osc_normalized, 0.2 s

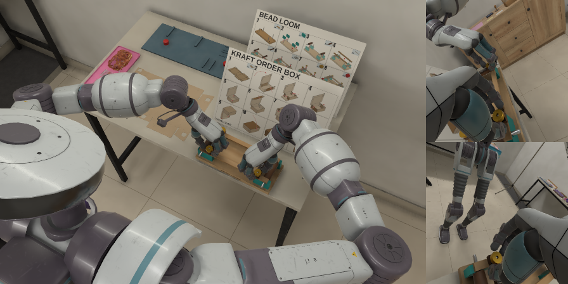R 542 -199 900, 0 0 -100, -70 72 0, 26, tips 21 35 153, 33 82 155, 9 82 154. L 551 -6 899, 0 0 -100, -6 100 0, 27, tips 21 -34 153, 34 -82 155, 9 -82 154. Base. Camera -41 -398 2068, 45 28 -85, 47 -88 -5

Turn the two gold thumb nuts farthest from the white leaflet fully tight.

[0.000, 0.000, 0.000, 0.000, 0.000, 0.000, 0.62, 0.005, 0.014, 0.000, 0.000, -0.024, 0.000, 0.000, -0.020, 0.000, 0.000, 0.000, 0.000, 0.000, 0.000, 0.000, 0.62, -0.003, -0.019, 0.000, 0.000, 0.025, 0.000, 0.000, 0.019, 0.000, 0.000, 0.000, 0.000]
